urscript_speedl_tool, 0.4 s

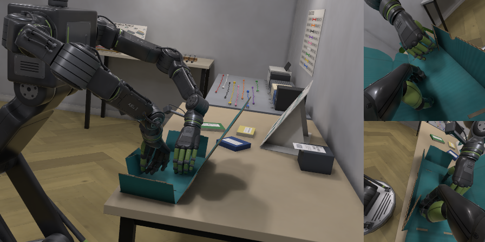R -64 500 1248, -23 97 0, 47 11 87, 0, tips 15 41 123, 21 51 126, 4 49 125, -12 51 122, -28 84 109. L 52 515 1333, 2 100 -1, 25 1 97, 55, tips 15 -12 124, 21 -82 126, 4 -82 125, -12 -83 122, -28 -85 110. Base. Camera 1293, 3 26 97, 99 -11 0

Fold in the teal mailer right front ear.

speedl(in_tool([-0.056, -0.026, -0.099, -0.06, -0.24, 0.13]), a=5) # right
rq_move(255) # right
set_thumb([0.000, 0.000, 0.000]) # right
set_index([0.000, 0.000, 0.000]) # right
set_middle([0.000, 0.000, 0.000]) # right
set_ring([0.000, 0.000, 0.000]) # right
set_little([0.000, 0.000, 0.000]) # right
speedl(in_tool([0.000, 0.000, 0.000, 0.00, 0.00, 0.00]), a=5) # left
rq_move(110) # left
set_thumb([0.000, 0.002, 0.000]) # left
set_index([0.000, -0.003, -0.003]) # left
set_middle([0.000, 0.000, 0.000]) # left
set_ring([0.000, 0.000, 0.000]) # left
set_little([0.000, 0.000, 0.000]) # left
set_base([0.000, 0.000, 0.000])
